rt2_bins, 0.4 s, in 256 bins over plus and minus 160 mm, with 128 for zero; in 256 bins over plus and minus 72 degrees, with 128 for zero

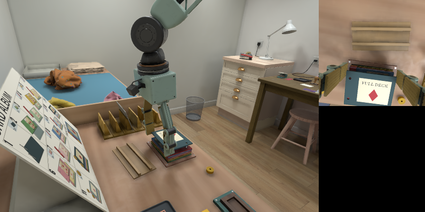R 664 -631 862, -11 0 -99, 0 -100 0, 124. Base. Camera 927 -168 1218, -45 -80 -40, -88 48 3

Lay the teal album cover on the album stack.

0 128 128 118 128 128 128 78 128 128 128
